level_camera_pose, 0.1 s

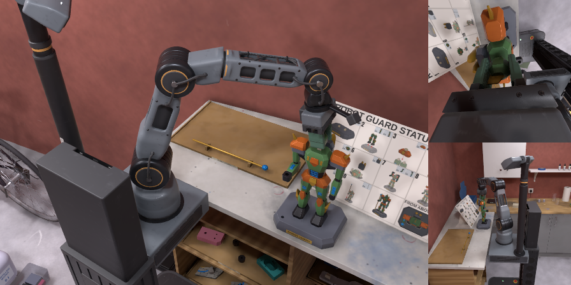R 253 783 936, 15 98 -10, -55 0 -83, 33. Base. Camera 1121, -2 64 77, 100 4 0
R563696484515598490445500417033 B500500500

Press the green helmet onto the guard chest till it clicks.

R563697484515598490445500417022
